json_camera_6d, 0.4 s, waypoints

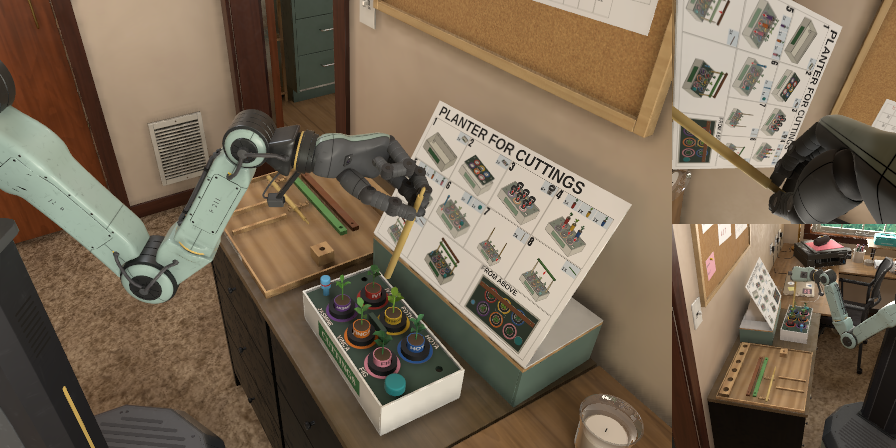R 113 -26 850, 68 64 -36, 72 -47 51, 4, tips 20 45 148, 30 68 150, 9 67 150, -14 52 67. Base. Camera 1604, -2 -80 -60
{"arm": {"position": [0.113, -0.026, 0.850], "rotation": [-0.157, 0.600, 0.784, 0.721, -0.473, 0.507], "gripper": 0.004, "thumb": [0.020, 0.045, 0.148], "index": [0.030, 0.068, 0.150], "middle": [0.009, 0.067, 0.150], "ring": [-0.014, 0.052, 0.067]}, "base": [0.000, 0.000, 0.000]}

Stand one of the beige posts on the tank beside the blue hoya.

{"arm": {"position": [0.152, -0.003, 0.796], "rotation": [-0.041, 0.780, 0.625, 0.780, -0.366, 0.507], "gripper": 0.000, "thumb": [0.021, 0.058, 0.144], "index": [0.029, 0.062, 0.148], "middle": [0.008, 0.061, 0.147], "ring": [-0.014, 0.052, 0.067]}, "base": [0.000, 0.000, 0.000]}
